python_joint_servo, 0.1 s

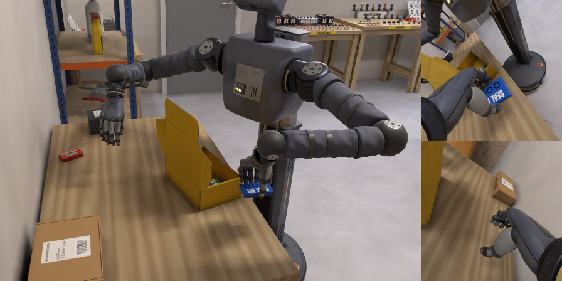R joints 41 62 -36 112 79 -69 -8, 501 -260 168, 0 0 -100, 70 71 0, 65, tips 15 7 125, 21 87 126, 4 87 126, -13 87 122, -28 89 109. L joints 66 69 -72 112 117 -85 -85, 368 260 147, 0 1 -100, 57 82 1, 51, tips 15 -15 124, 21 -81 125, 4 -81 125, -13 -81 121, -27 -77 109. Torso joints 680. Base. Camera 1176 816 778, -65 -61 -45, -70 72 4
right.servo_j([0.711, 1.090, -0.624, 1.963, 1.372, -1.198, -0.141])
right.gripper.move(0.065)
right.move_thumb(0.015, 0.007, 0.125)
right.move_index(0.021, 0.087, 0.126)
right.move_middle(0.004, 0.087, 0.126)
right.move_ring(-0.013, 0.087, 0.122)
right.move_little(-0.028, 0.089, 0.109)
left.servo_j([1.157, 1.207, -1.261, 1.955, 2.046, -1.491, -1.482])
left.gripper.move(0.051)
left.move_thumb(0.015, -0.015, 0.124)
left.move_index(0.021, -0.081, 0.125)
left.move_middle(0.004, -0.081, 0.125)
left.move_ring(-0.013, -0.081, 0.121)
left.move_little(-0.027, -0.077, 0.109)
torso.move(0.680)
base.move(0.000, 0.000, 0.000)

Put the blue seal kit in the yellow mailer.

right.servo_j([0.710, 1.090, -0.624, 1.963, 1.372, -1.196, -0.142])
right.move_middle(0.004, 0.088, 0.126)
right.move_ring(-0.013, 0.086, 0.122)
left.servo_j([1.138, 1.135, -1.257, 2.051, 1.991, -1.371, -1.284])
left.gripper.move(0.036)
left.move_thumb(0.015, -0.028, 0.122)
left.move_index(0.021, -0.072, 0.124)
left.move_middle(0.004, -0.075, 0.124)
left.move_ring(-0.012, -0.079, 0.121)
torso.move(0.681)
